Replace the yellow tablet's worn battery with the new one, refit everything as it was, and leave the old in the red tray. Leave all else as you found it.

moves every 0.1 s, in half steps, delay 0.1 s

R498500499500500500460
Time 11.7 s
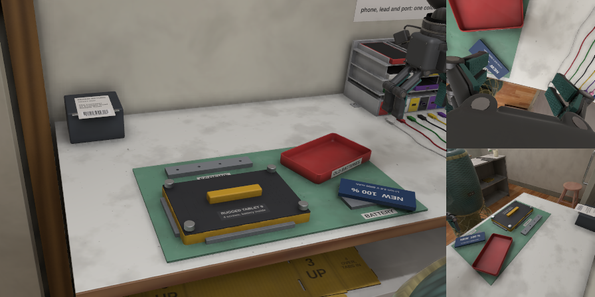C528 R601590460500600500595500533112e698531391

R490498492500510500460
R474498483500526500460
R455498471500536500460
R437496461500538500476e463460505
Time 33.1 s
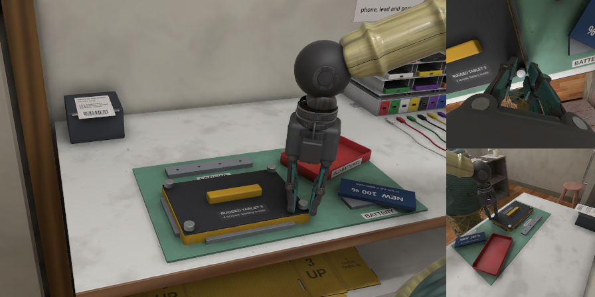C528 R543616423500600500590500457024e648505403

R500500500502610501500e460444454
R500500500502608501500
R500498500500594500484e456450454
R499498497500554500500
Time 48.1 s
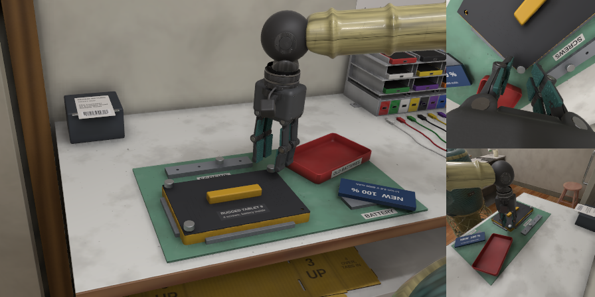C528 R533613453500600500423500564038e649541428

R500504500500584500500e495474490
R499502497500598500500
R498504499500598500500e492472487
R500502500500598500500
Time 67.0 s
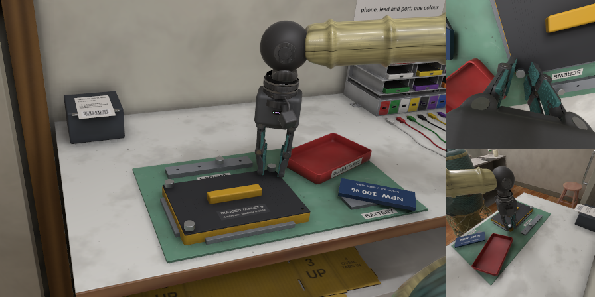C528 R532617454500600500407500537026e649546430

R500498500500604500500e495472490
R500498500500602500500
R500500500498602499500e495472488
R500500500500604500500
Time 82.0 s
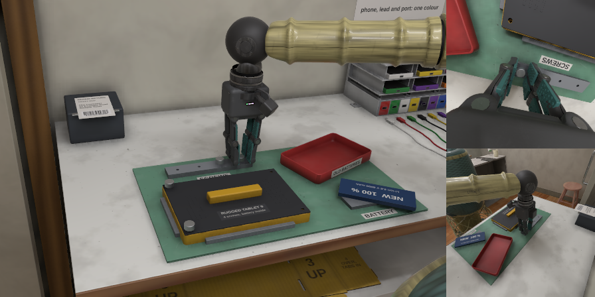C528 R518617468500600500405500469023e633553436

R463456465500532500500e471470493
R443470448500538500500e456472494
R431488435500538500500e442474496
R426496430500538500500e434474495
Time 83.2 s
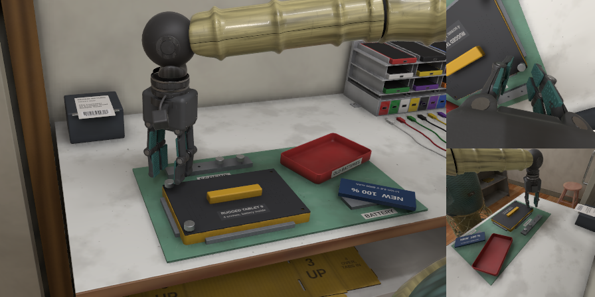C528 R484613437500600500410500543038e603538431

hold
hold
hold
hold
R498500499500542500490e497488495
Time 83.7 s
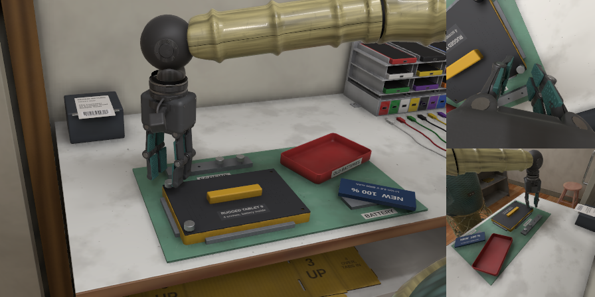C528 R484613437500600500410500544038e602538431

R498502499500586500500
R498504499500600500500e492464480
R500504500500600500500
R502502501500600500500e492464479
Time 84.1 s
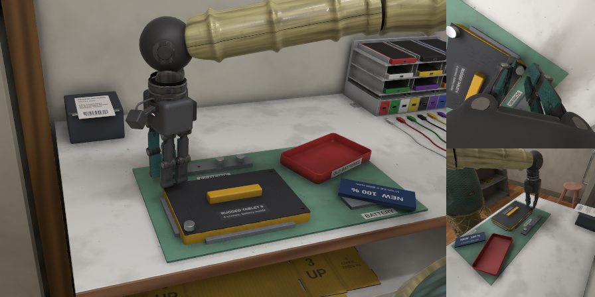C528 R484614437500600500460500592028e600531427

R501502498500602500500
R501504498500602500500e485460474
R500502500500600500500
R500504500500600500500e483460469
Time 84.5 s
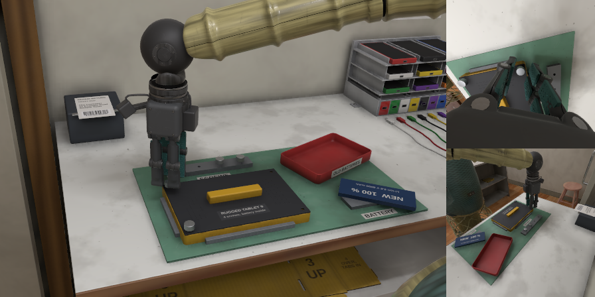C528 R484615437500600500536500593028e597522421

R500502500500600500500
R500502500500600500500e478458465
R501502498500600500500
R500504500500600500500e471460459
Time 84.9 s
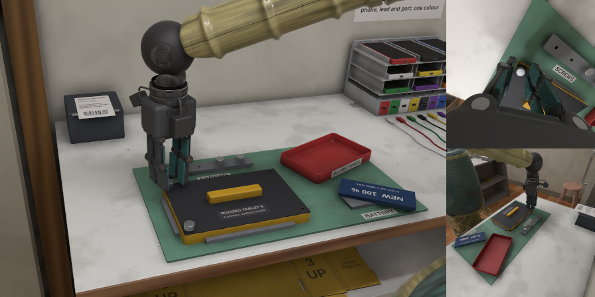C528 R484616436500600500591500542028e592512413

R500504500500600500500
R500504500500600500500e466460455
R501502498500600500500
R500504500500600500500e460464449
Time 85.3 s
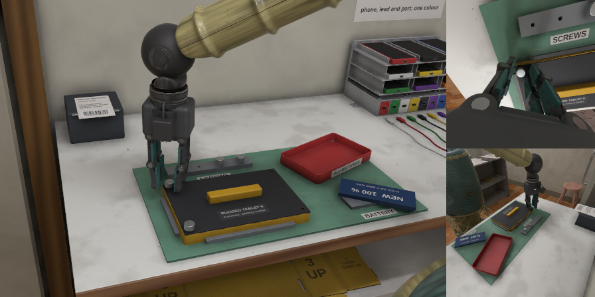C528 R484617436500600500594500466028e585503403

R500502500500600500500
R500502500500600500500e455468445
R501502498500592500500
R500502500500556500500
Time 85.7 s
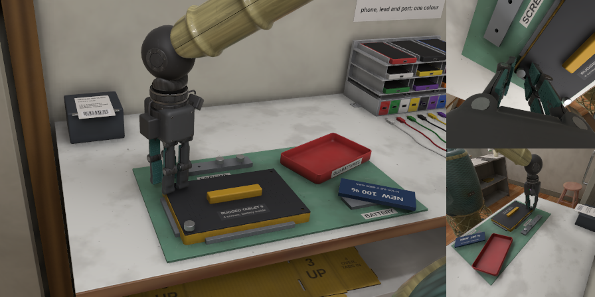C528 R484617436500600500546500411028e575496391

R500500500500520500500
hold
R500500500500498500479
hold
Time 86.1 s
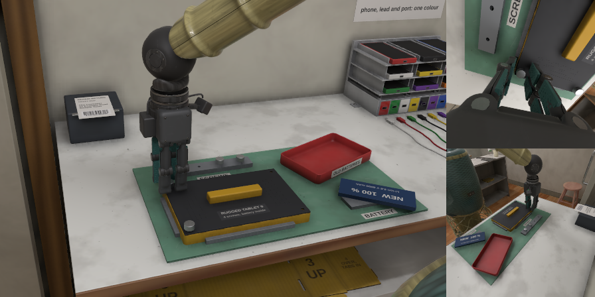C528 R484617436499600500538500407028e574496389

hold
hold
hold
hold
R500500500500454500500e524516531
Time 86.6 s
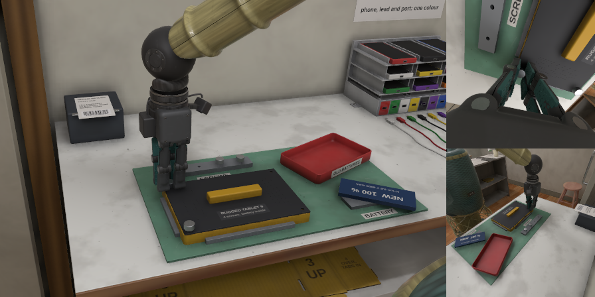C528 R484617436500600500539500408013e574496390

R500500500500408500500
R500500500500392500500e550538565
R498500499500392500500
R498500499497392501500e547546564
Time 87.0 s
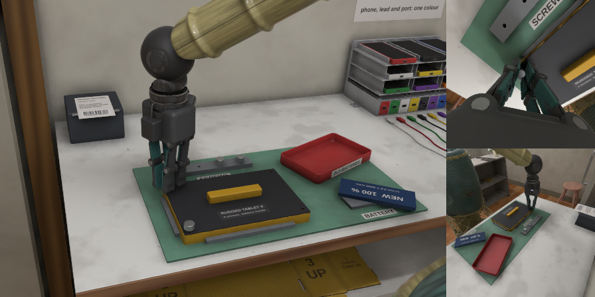C528 R484617436500600501587500451013e583503402

R498500499497390501500
R500500500499390502500e540550557
R498500499499392502500
R498500499499392502500e533552548
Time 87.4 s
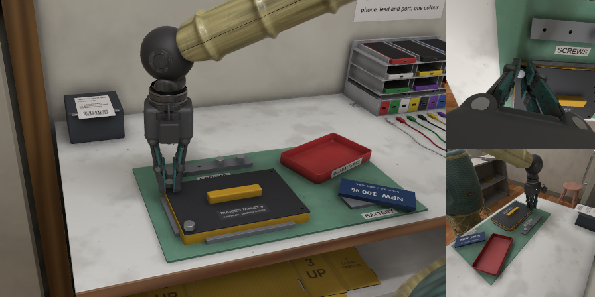C528 R484617436500600500595500532013e592513414

R498500499499392502500
R498500499499390502500e526552542
R498500499500390500500e524554542
R498500499499392502500
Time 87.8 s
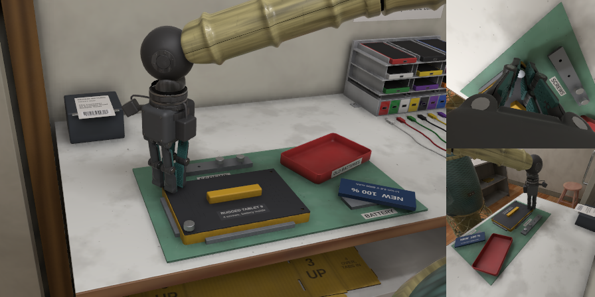C528 R484617436500600500540500592013e597524423

R498500499499392502500e517546531
R498500499500394500500
R498500499500396500500e512546527
R498500499500396500500
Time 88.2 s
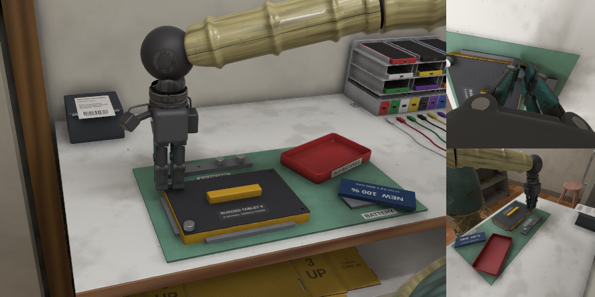C528 R484617436500600500460500592013e600534429

R498500499499396502500e510542522
R498500499499396502500
R498500499499396502500e506540519
R499498497500396500500
